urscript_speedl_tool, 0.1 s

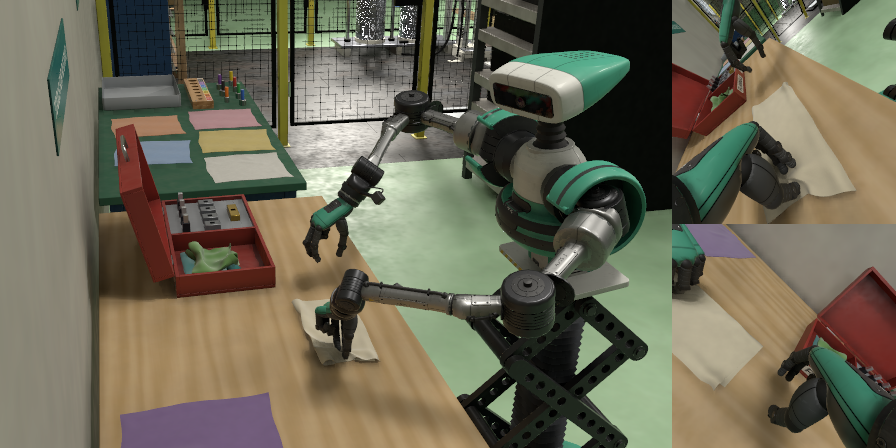R 1 863 1742, 0 100 0, -92 0 -39, 44, tips 15 18 124, 24 76 126, 6 76 125, -10 40 66, -21 39 59. L 34 935 1450, -1 100 1, 26 1 -97, 16, tips 15 -16 125, 24 -48 125, 6 -47 126, -10 -40 66, -21 -39 60. Base. Camera 951, 1 41 91, 100 -2 0

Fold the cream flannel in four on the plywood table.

speedl(in_tool([0.000, 0.000, 0.000, 0.00, 0.00, 0.00]), a=5) # right
rq_move(138) # right
set_thumb([0.000, 0.000, 0.000]) # right
set_index([0.000, 0.000, 0.000]) # right
set_middle([0.000, 0.000, 0.000]) # right
set_ring([0.000, 0.000, 0.000]) # right
set_little([0.000, 0.000, 0.000]) # right
speedl(in_tool([0.000, 0.000, 0.000, 0.00, 0.00, 0.00]), a=5) # left
rq_move(255) # left
set_thumb([0.010, -0.130, -0.060]) # left
set_index([-0.016, 0.068, -0.036]) # left
set_middle([-0.010, 0.057, -0.043]) # left
set_ring([0.000, 0.000, 0.000]) # left
set_little([0.010, 0.000, -0.010]) # left
set_base([0.000, 0.000, 0.00])
